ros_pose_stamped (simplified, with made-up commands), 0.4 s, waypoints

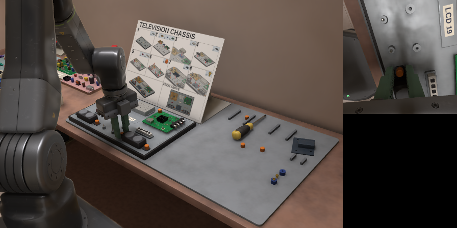R 416 174 742, 0 0 -100, 99 -14 0, 19. Base. Camera -167 -620 1355, 61 61 -50, 68 -73 -7
pose: {position: {x: 0.4157, y: 0.1737, z: 0.7424}, orientation: {x: -0.754, y: -0.657, z: 0.001, w: 0.001}}
gripper: {position: 0.0189}
base: {forward: 0.0000, left: 0.0000, turn_left: 0.000}

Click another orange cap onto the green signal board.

pose: {position: {x: 0.4225, y: 0.1663, z: 0.7624}, orientation: {x: -0.753, y: -0.658, z: 0.000, w: 0.002}}
base: {forward: -0.0001, left: 0.0001, turn_left: 0.000}
